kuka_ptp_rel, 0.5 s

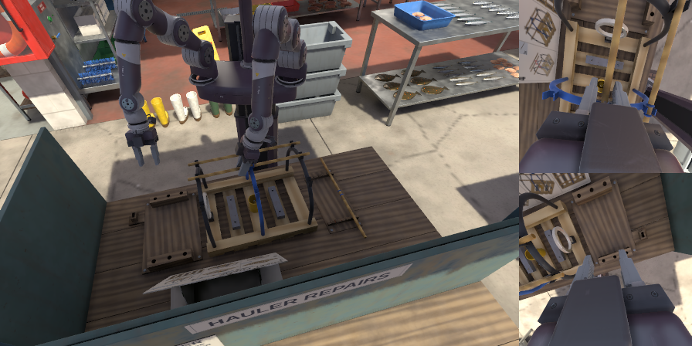R joints 22 40 -2 119 -120 -12 89, 476 -316 333, 34 6 -94, 18 -98 1, 48. L joints -13 44 4 114 -105 -19 52, 453 25 292, 14 -35 -92, -94 -35 -1, 30. Torso joints 907. Base. Camera 1114 207 1033, -65 -11 -75, -11 99 -5

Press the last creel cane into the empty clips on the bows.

R: PTP_REL {A1 -0.01, A2 -0.10, A3 0.05, A4 0.07, A5 0.15, A6 0.02, A7 -0.15}
L: PTP_REL {A1 4.33, A2 -8.32, A3 -3.50, A4 8.33, A5 -9.05, A6 -1.14, A7 9.62}
